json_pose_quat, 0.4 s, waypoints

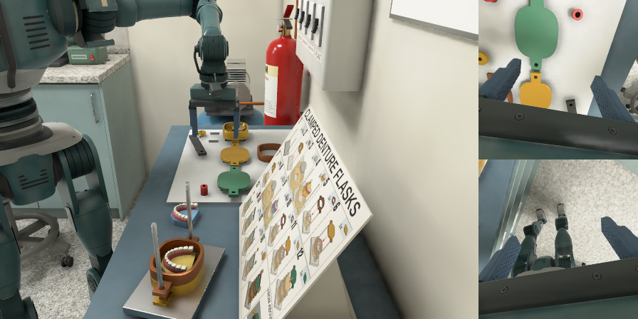R 377 -176 1225, 0 0 -100, 0 -100 0, 110. L 303 392 989, 1 -1 -100, -73 -68 0, 96. Base. Camera 1038 -150 1347, -69 58 -43, 65 76 0
{"right": {"position": [0.377, -0.176, 1.225], "rotation": [0.000, -1.000, 0.000, 0.000], "gripper": 0.110}, "left": {"position": [0.303, 0.392, 0.989], "rotation": [0.003, 0.917, -0.400, 0.007], "gripper": 0.096}, "base": [0.000, 0.000, 0.000]}

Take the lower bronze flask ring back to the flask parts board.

{"right": {"position": [0.378, -0.176, 1.225]}, "left": {"position": [0.404, 0.280, 1.004], "rotation": [0.003, 0.904, -0.428, 0.004]}}
